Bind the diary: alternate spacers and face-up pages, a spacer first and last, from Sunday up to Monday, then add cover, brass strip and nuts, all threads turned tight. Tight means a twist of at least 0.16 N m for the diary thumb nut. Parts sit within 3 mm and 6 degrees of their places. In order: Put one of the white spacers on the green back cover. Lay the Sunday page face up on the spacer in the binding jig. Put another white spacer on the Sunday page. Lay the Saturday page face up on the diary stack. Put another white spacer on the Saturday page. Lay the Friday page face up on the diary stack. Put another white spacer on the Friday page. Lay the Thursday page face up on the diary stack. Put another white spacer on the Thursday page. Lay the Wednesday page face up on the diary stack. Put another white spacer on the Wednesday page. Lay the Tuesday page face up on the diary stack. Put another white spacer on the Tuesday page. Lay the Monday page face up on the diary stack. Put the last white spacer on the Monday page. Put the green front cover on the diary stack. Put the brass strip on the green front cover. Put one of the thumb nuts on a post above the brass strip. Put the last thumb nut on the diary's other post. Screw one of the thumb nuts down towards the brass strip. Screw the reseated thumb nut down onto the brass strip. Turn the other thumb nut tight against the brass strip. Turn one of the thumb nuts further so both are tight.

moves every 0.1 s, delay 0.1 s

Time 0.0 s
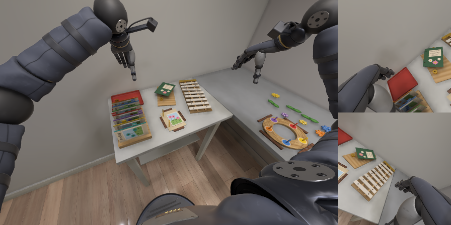C547 R580558359500600500469500595096t515488623i521606624m504606625r487607622l472604602e627561291 L462558365500600500532500405096t515512623i521394624m504394625r487393622l472396602e413540292

hold
R500498500 L500498500
R500495500e500495500 L500495500e500495500
R500490500e500490500 L500490499e500490500
R500485499e500486500 L500485499e499485500
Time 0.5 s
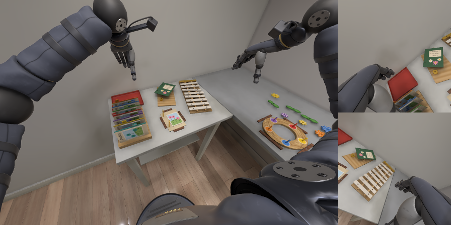C547 R580557359500600500469500595096t515488623i521606624m504606625r487607622l472604602e627562290 L462558365500600500532500405096t515512623i521394624m504394625r487393622l472396602e413540292

R499480499e500481500 L500481499e500481500
R499476500e500476500 L500477500e501478500
R500473500e500473500 L500474500e502476500
R500476500e500476500 L500475500e501477500
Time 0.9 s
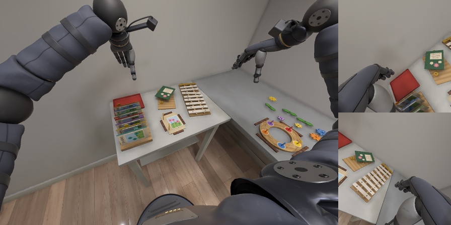C547 R579556359500600500469500595096t515488623i521606624m504606625r487607622l472604602e627561291 L462557365500600500532500405096t515512623i521394624m504394625r487393622l472396602e413541292

R500478500e500478500 L500477500e500478500
R500479500e500478500 L500479500e500479500
R500478500e500478500 L499479500e500479500
R499480500e500480500 L499480499e499480500
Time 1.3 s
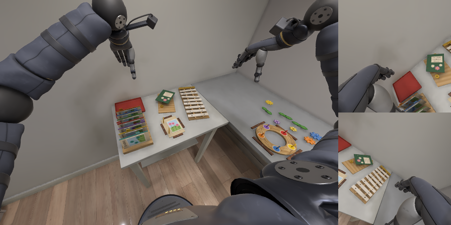C547 R580556359500600500469500595096t515488623i521606624m504606625r487607622l472604602e627560291 L462556365500600500532500405096t515512623i521394624m504394625r487393622l472396602e414540292

R500479500e500479500 L499479499e499479500
R500478500e500478500 L500479500e500478500
R500477500e500477500 L500478500e501478500
R500480500e500481500 L500480500e500481500
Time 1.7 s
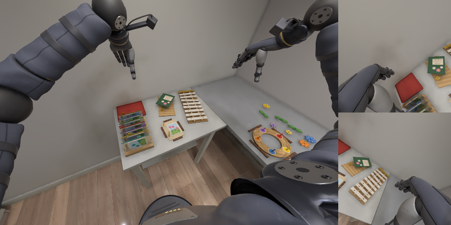C547 R580556360500600500469500595096t515488623i521606624m504606625r487607622l472604602e627561291 L462556365500600500532500405096t515512623i521394624m504394625r487393622l472396602e413540292

R500480500e500481500 L500480500e500480500
R499481500e500481500 L500481500e500480500
R500479499e500480500 L500480500e500480500
R500479499e500479500 L500479499e500480500
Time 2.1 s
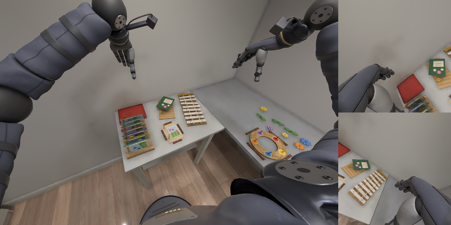C547 R580556360500600500469500595096t515488623i521606624m504606625r487607622l472604602e627560291 L462556365500600500532500405096t515512623i521394624m504394625r487393622l472396602e414540292

R499480500e500480500 L500480499e500480500
R500481500e500481500 L500481500e500481500
R500482500e500482500 L499481500e500481500
R500482500e500482500 L500482500e500482500
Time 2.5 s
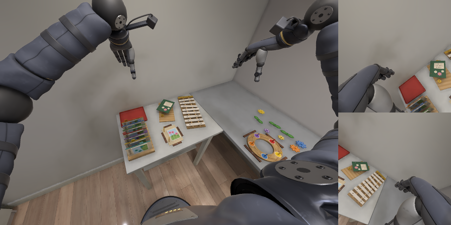C547 R580556359500600500469500595096t515488623i521606624m504606625r487607622l472604602e627560291 L462556365500600500532500405096t515512623i521394624m504394625r487393622l472396602e414540292

R500481500e500482500 L500482500e500482500
R500481499e500481500 L500481500e500481500
R499481499e500481500 L500481499e500481500
R499482500e500482500 L500482499e499482500
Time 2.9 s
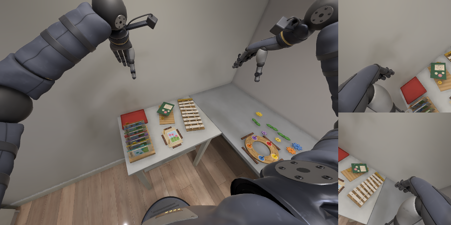C547 R580556359500600500469500595096t515488623i521606624m504606625r487607622l472604602e627560291 L462556365500600500532500405096t515512623i521394624m504394625r487393622l472396602e414540292

R500485500e499486500 L499485500e498483500
R500491500e500491499 L499491500e498488500
R500496500 L500497500
hold
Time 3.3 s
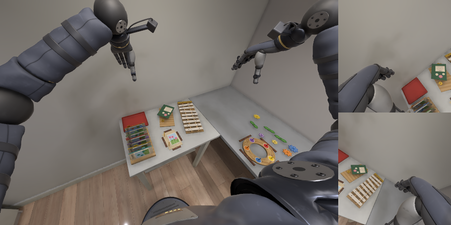C547 R580558360500600500469500595096t515488623i521606624m504606625r487607622l472604602e627562291 L462559365500600500532500405096t515512623i521394624m504394625r487393622l472396602e413540292

R500499500
hold
hold
hold
B500500495
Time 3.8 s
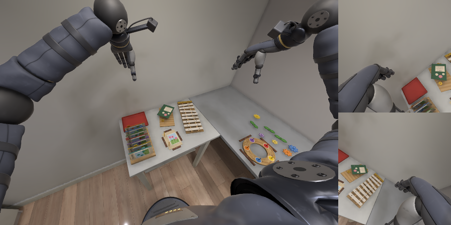C547 R580557359500600500469500595096t515488623i521606624m504606625r487607622l472604602e627561290 L462558365500600500532500405096t515512623i521394624m504394625r487393622l472396602e413540292

B500500484
B500500469
R503500499 L503499500 B500500456
B500500445
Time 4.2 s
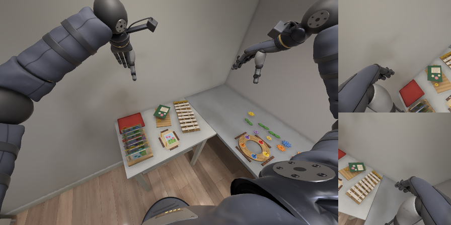C547 R580557359500600500469500595096t515488623i521606624m504606625r487607622l472604602e626561292 L463558365500600500532500405096t515512623i521394624m504394625r487393622l472396602e413540291

B500500436
R502500499 L502499499 B500500429
B500500426
B500500425
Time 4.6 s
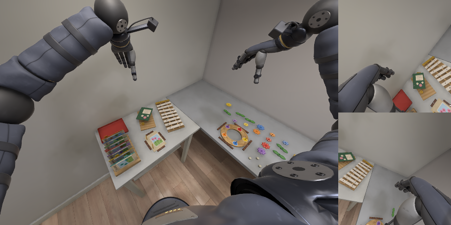C547 R580558359500600500469500595096t515488623i521606624m504606625r487607622l472604602e624561294 L463558365500600500532500405096t515512623i521394624m504394625r487393622l472396602e411540290

B500500426
B500500429
B500500436
B500500445
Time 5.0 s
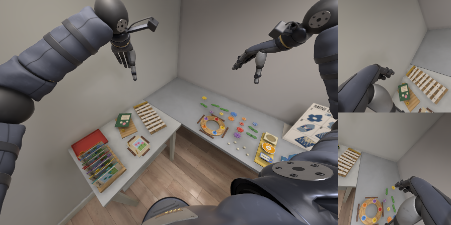C547 R580558359500600500469500595096t515488623i521606624m504606625r487607622l472604602e625561293 L463558365500600500532500405096t515512623i521394624m504394625r487393622l472396602e412540290

R498499499 B500500455
B500500467
R497499500 L497500499 B500500481
L497500500 B502500494
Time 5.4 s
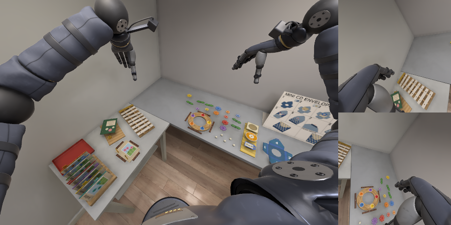C547 R580557359500600500469500595096t515488623i521606624m504606625r487607622l472604602e626561291 L463558365500600500532500405096t515512623i521394624m504394625r487393622l472396602e413540292

R497500501 L496500500 B511500501
R497500501 B525500502
B540500501
B550500501
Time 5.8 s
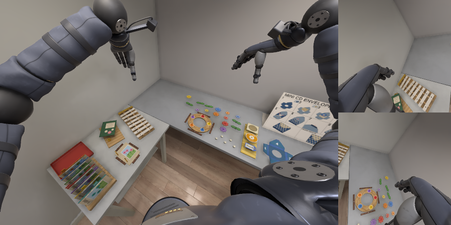C547 R579557360500600501469499595096t515488623i521606624m504606625r487607622l472604602e627561291 L462557366500600501532501405096t515512623i521394624m504394625r487393622l472396602e413540293

B556500501
B557500500
B553500500
B544500500
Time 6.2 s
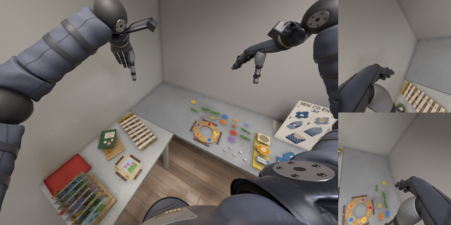C548 R580558359500600499469500595096t515488623i521606624m504606625r487607622l472604602e628561286 L462559365500600500532500405096t515512623i521394624m504394625r487393622l472396602e414540288

B532500500
B518500500
B506500503
B500500511
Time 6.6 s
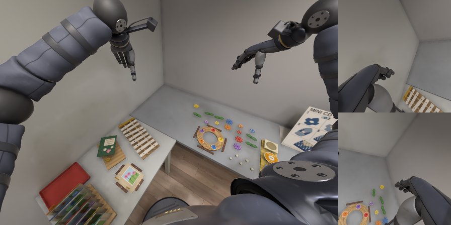C548 R580558359500600499469501595096t515488623i521606624m504606625r487607622l472604602e627561289 L462558365500600499532499405096t515512623i521394624m504394625r487393622l472396602e414540291

B499500524
R498499499 L498499498 B499500537
L495502502 B500500548
R495501504 B500500558
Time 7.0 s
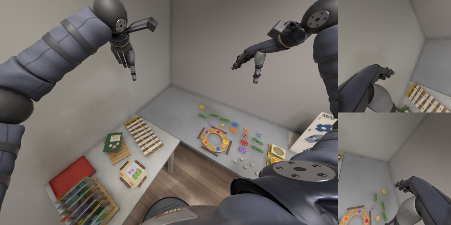C547 R579557360500600500469500595096t515488623i521606624m504606625r487607622l472604602e627561289 L462558365500600500532500405096t515512623i521394624m504394625r487393622l472396602e414540295

L497501501 B500500566
B500500572
L500498496 B500500575
B500500577
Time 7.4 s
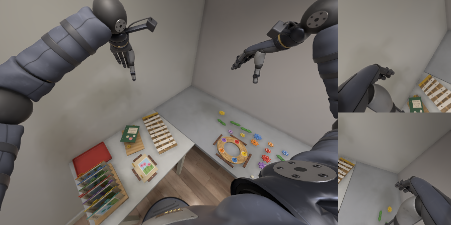C547 R579558360500600500469500595096t515488623i521606624m504606625r487607622l472604602e629561287 L462558365500600500532500405096t515512623i521394624m504394625r487393622l472396602e415540294

R499499500 B500500577
B500500576
B500500571
B500500565
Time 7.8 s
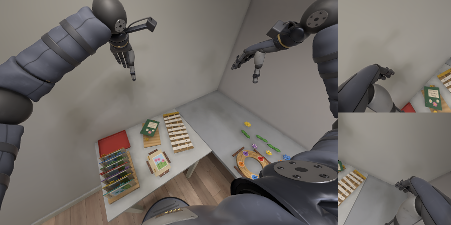C547 R579557360500600500469500595096t515488623i521606624m504606625r487607622l472604602e629560287 L462558365500600500532500405096t515512623i521394624m504394625r487393622l472396602e415540294

B500500556
B500500546
R502500499 B500500535
L502500501 B500500523
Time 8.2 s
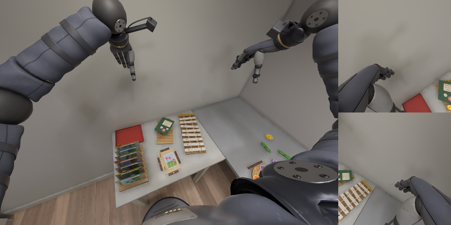C547 R579557360500600500469500595096t515488623i521606624m504606625r487607622l472604602e628560289 L462558365500600500532500405096t515512623i521394624m504394625r487393622l472396602e414540294

R502501500 B500500511
R503500499 L503500500
hold
hold
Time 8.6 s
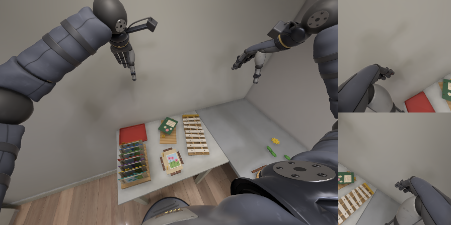C547 R580557359500600500469500595096t515488623i521606624m504606625r487607622l472604602e627561290 L462558365500600500532500405096t515512623i521394624m504394625r487393622l472396602e413540292

hold
hold
hold
hold
